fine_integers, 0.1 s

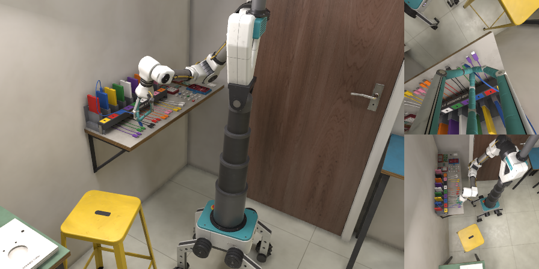R 483 36 917, 26 -4 -97, 91 34 23, 0, tips 0 -3 200, 5 3 200, -5 4 200. Base. Camera -278 1327 1737, 27 -81 -52, -94 -34 4
48296,3594,91662,16761,23651,1664,0,0,-252,19954,529,310,20031,-457,447,20049,0,0,0

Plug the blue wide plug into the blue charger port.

44601,5377,89283,20916,20225,2392,3701,0,1988,18939,-2369,-1389,18528,2357,-1324,18492,0,9,-3
